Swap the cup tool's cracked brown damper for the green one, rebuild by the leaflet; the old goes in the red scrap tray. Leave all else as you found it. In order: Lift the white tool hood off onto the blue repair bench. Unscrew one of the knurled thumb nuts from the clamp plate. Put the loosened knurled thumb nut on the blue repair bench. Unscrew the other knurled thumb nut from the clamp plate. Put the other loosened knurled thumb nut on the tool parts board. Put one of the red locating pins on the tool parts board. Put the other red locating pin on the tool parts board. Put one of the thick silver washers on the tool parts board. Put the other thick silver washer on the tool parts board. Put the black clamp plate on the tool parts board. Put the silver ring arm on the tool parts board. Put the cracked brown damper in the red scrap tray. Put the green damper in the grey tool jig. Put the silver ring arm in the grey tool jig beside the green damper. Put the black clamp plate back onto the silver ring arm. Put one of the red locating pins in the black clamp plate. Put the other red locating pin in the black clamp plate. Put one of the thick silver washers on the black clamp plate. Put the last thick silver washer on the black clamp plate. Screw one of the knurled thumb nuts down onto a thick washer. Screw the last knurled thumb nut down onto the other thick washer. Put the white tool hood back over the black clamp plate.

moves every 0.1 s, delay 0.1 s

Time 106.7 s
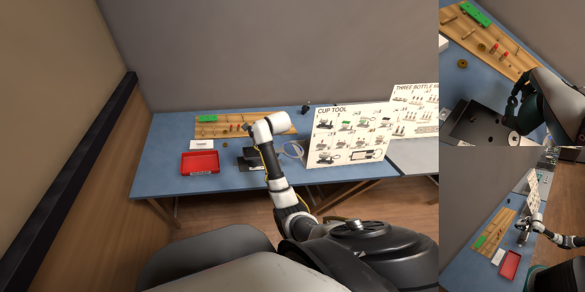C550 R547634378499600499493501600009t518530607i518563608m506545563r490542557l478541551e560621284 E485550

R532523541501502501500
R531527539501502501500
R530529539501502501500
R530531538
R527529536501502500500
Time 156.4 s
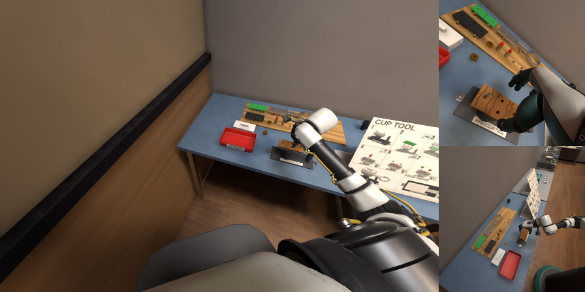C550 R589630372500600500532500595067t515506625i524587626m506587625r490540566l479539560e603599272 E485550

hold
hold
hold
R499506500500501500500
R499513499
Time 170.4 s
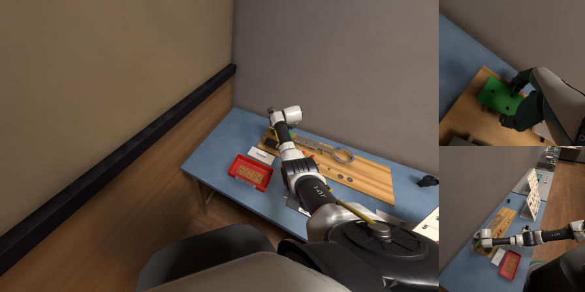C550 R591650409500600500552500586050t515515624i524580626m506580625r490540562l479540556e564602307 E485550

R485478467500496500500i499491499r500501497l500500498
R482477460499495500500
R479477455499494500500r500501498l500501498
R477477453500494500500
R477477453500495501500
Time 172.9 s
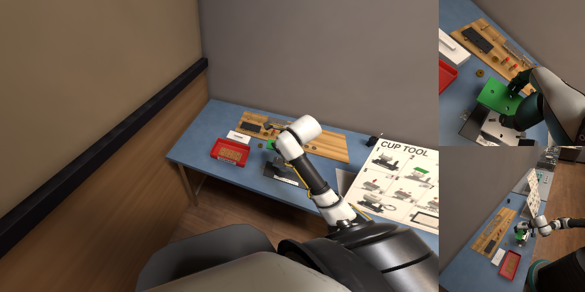C550 R568623359500600501532499595050t515514625i524579626m506579625r490542556l478541551e589614270 E485550

B489502490
hold
hold
hold
hold
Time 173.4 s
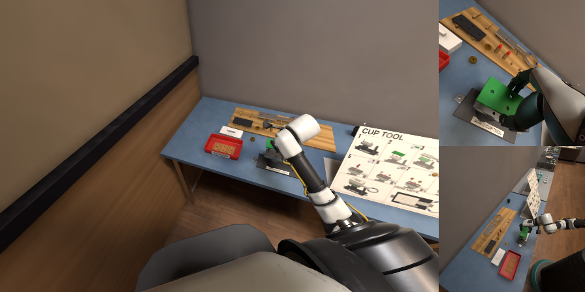C550 R568625359500600500532500595050t515514625i524579626m506579625r490542556l478541551e590613269 E485550

hold
hold
hold
hold
hold
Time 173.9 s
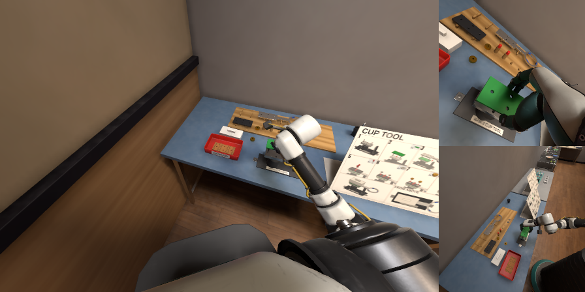C550 R568624359500600500532500595050t515514625i524579626m506579625r490542556l478541551e590613270 E485550

hold
R499506500500501500500
R499512500500502500500
R498511500
hold
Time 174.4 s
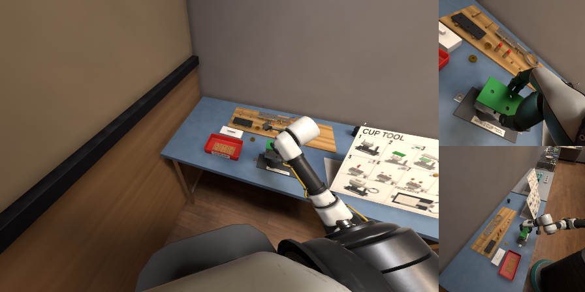C550 R568627359500600500534500594050t515514625i524579626m506579625r490542556l478541551e587615269 E485550

hold
hold
hold
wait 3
R498499501
hold
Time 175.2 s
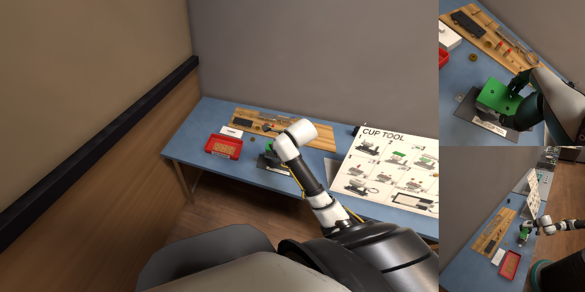C550 R568628359500600500534500594050t515514625i524579626m506579625r490542556l478541551e586616269 E485550

hold
hold
R499498499m499492499r499501500
R499499498
R499501498
R499503499
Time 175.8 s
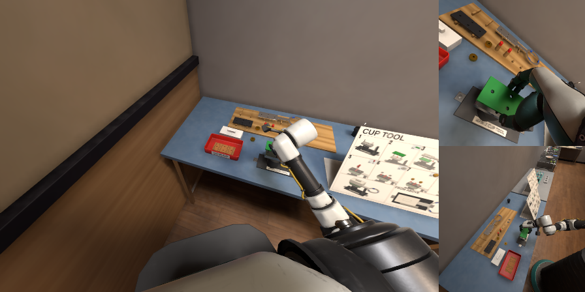C550 R568628359500600500534500594050t515514625i524579626m506579626r490543556l478541551e587616268 E485550

R499504500
R499504500
R499504499
R498504499
R498505500
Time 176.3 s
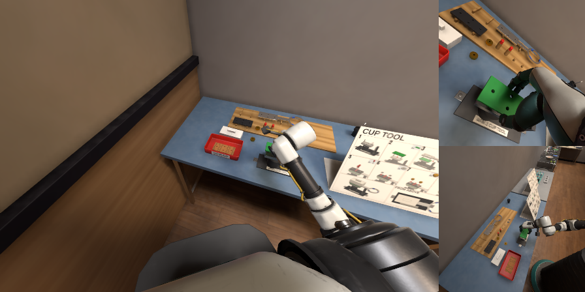C550 R568631359500600500534500594050t515514625i524579626m506579626r490543556l478541551e586617267 E485550

R498504500
R499504500
R499504500
R499505500t500517498
R499504500
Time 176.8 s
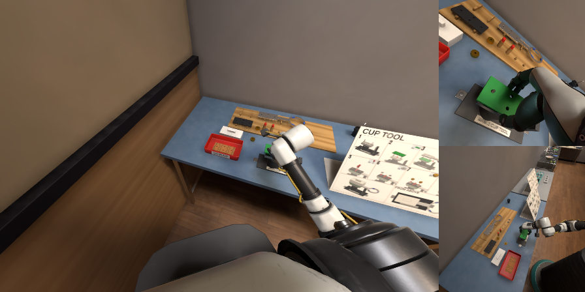C550 R568634359500600500534500594050t515514625i524579626m506579626r490543556l478541551e585618266 E485550

R499504499
R499504499
R498505499
R498505500
R499505500
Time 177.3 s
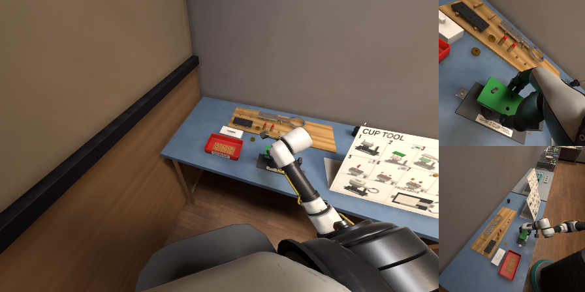C550 R568637359500600500534500594050t514514625i524579626m506579626r490543556l478541551e583619264 E485550

R499504500
R499502500
hold
R499499500
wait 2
Rt501508499i500496499m500496499
Rt499500500i500499500m500499500
Rt500498500i500502500m500502500
R499497500t500496500i500504500m500504500
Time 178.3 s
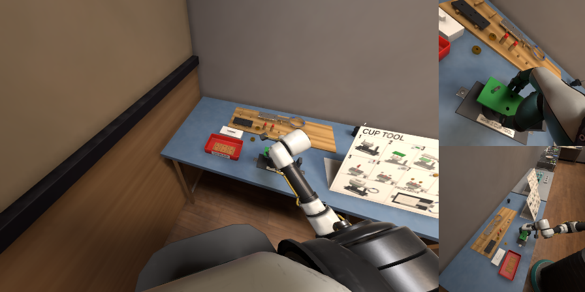C550 R568639359500600500534500594053t514512625i524580625m506580626r490543556l478541551e583619264 E485550

R499488500t500493500i500508500m500508500r500499502l500500501
R500479504t500493500r500498504l500499504
R507480518t501497500i500503500m500503500r500499503l500499503
R514488534500501500500r500499507l501498505
R520496545500502500500l501500503
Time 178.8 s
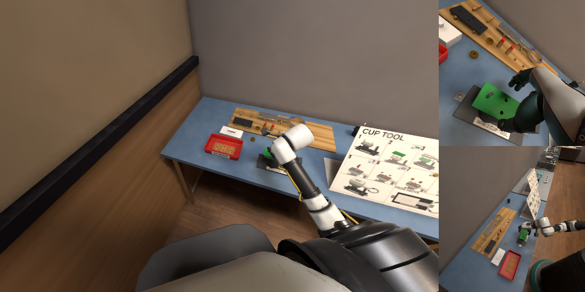C550 R571633364500600500534500594067t515505625i524587625m506588626r490541560l478540555e585616272 E485550

R521501548l501500502
R522505549500501500500r500500502l500500502
R521507549501501500500
R521508548501502499500
R521509547
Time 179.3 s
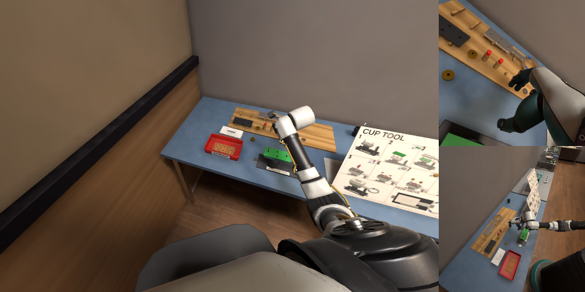C550 R582635388499600500536501593067t515506625i524587625m506588626r490541566l478540559e576611290 E485550

R520509545501501499500
R520508542501501499500
R515506534
R511504524501501499500
R505502513
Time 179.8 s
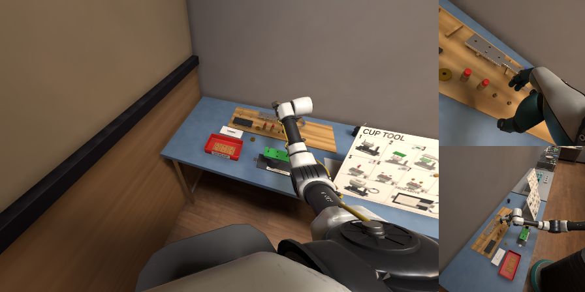C550 R591639408500600499538501592067t515506625i524587625m506588626r490541566l478540559e567600308 E485550

hold
hold
hold
hold
hold
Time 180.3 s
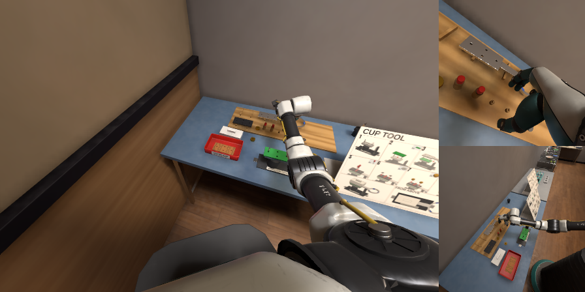C550 R592640411500600500539500592067t515506625i524587625m506588626r490541566l478540559e566599309 E485550

hold
R500497498
hold
hold
R499498498
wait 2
B502498501
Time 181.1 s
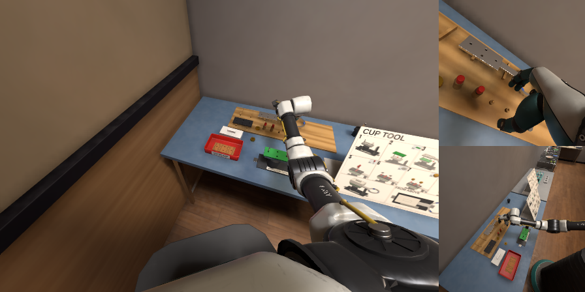C550 R592640411500600500539500592067t515506625i524587625m506588626r490541566l478540559e566599309 E485550

B509493503
B520486507
B529480511
B535475513
B537473513
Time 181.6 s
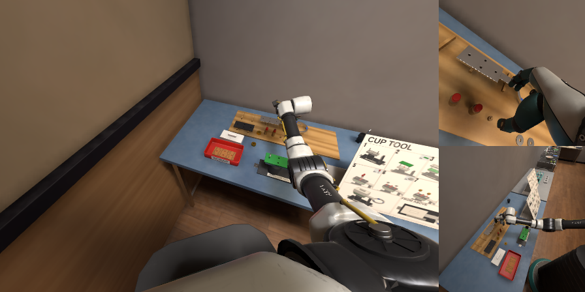C550 R593640411500600500539500592067t515506625i524587625m506588626r490541566l478540559e566598308 E485550

B534475512
B527481510
B518488507
hold
hold
